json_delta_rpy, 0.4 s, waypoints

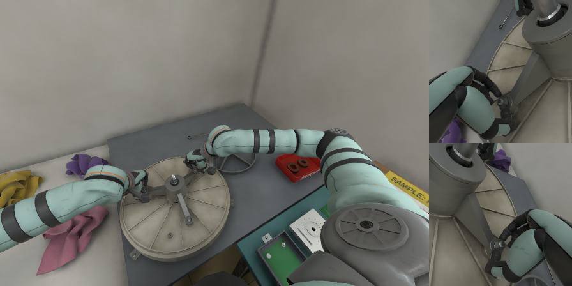R 474 -192 65, -1 -2 -100, 83 56 -2, 9, tips 14 24 90, 15 55 91, 5 37 59. L 475 -6 67, -1 0 -100, -88 48 1, 11, tips 14 -23 91, 15 -57 91, 6 -37 62. Base. Head -30 38. Camera 114 -44 561, 62 -39 -68, -49 -87 4

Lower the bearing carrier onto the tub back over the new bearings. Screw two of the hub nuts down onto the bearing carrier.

{"right": {"position": {"x": 3.2, "y": 1.7, "z": 1.7}, "rotation": {"roll": 0.8, "pitch": -0.4, "yaw": 51.4}, "grip": 0.05, "thumb": {"thumb_x": 0.2, "thumb_y": 3.8, "thumb_z": 1.1}, "index": {"index_x": 0.0, "index_y": -3.4, "index_z": 1.1}, "middle": {"middle_x": 0.0, "middle_y": 0.0, "middle_z": 3.5}}, "left": {"position": {"x": 1.1, "y": -0.5, "z": 0.3}, "rotation": {"roll": 0.4, "pitch": -0.5, "yaw": 51.9}, "grip": 0.05, "thumb": {"thumb_x": 1.0, "thumb_y": -5.0, "thumb_z": 0.0}, "index": {"index_x": -0.1, "index_y": 5.0, "index_z": 0.0}, "middle": {"middle_x": 0.0, "middle_y": -0.1, "middle_z": 0.7}}, "base": {"forward": 0.1, "left": -0.9, "turn_left": 0.0}, "head": {"pan": -0.1, "tilt": 0.0}}
